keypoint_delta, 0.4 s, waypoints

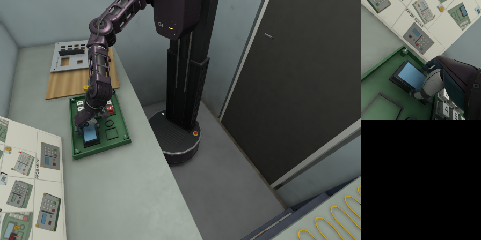R -335 607 425, 1 100 0, -91 1 -41, 34, tips 14 8 104, 13 70 105, 6 38 53, -9 36 47, -18 35 43. Base. Camera 1501, 5 77 64, 100 -7 0

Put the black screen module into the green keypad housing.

R494506497494499498522501512t501518498i501482498m500500500r500500500l500500500 B500500500
